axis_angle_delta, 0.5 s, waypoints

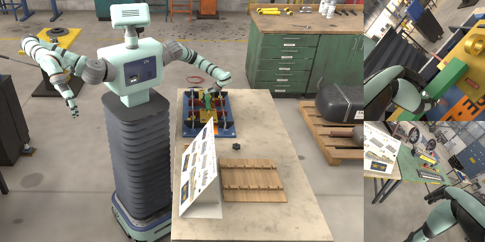R 256 -428 436, 0 0 -100, 100 0 0, 81, tips 13 -10 103, 18 89 104, 3 90 105. L 89 453 83, 0 0 -100, 60 80 0, 21, tips 13 -23 105, 18 -56 105, 3 -57 105. Base. Camera 1434 -708 1151, -67 48 -57, 58 82 0

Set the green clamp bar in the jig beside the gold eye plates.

right position: 0.0 0.0 0.0; rotation: 0.03 1.00 -0.03 0.1; thumb: 0.0 0.0 0.0; index: 0.0 0.0 0.0; middle: 0.0 0.0 0.0
left position: 0.0 0.0 -0.4; rotation: 0.67 -0.73 0.14 0.1; gripper: 0.7; thumb: 0.2 -3.0 -1.3; index: -0.1 2.1 -0.8; middle: 0.1 1.1 -0.5
base: 0.0 0.0 0.0
